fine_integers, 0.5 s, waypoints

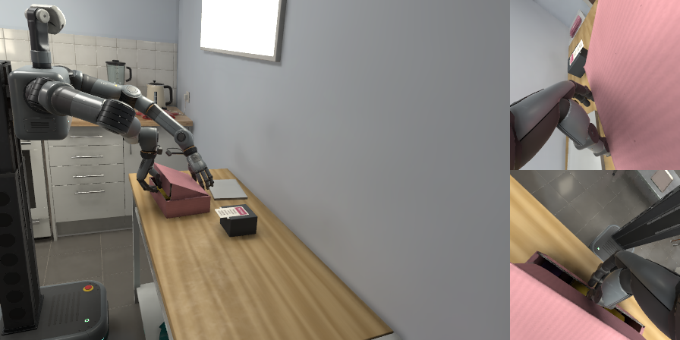R 449 -142 885, 58 6 -81, -81 -9 -58, 5, tips 17 36 124, 24 57 125, 6 57 125, -13 57 121. L 649 -79 868, 28 9 -95, -22 97 2, 86, tips 17 5 123, 28 -98 125, 6 -98 125, -17 -98 121. Base. Camera 253 -1598 1478, 38 87 -32, 92 -37 9
44865,-14182,88500,-19586,17436,-5636,469,1664,3572,12355,2440,5717,12463,560,5665,12477,-1347,5716,12136,64905,-7924,86837,-3126,28274,807,8624,1686,479,12349,2823,-9756,12466,560,-9834,12509,-1720,-9832,12112,0,0,0

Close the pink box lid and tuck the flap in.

45024,-14159,89212,-18687,16623,-6659,729,1651,3342,12437,2437,5693,12400,560,5765,12477,-1353,5792,12085,64705,-7912,86644,-2992,28297,872,8635,1786,574,12447,2838,-9622,12495,560,-9829,12514,-1763,-9803,12103,-25,0,-1
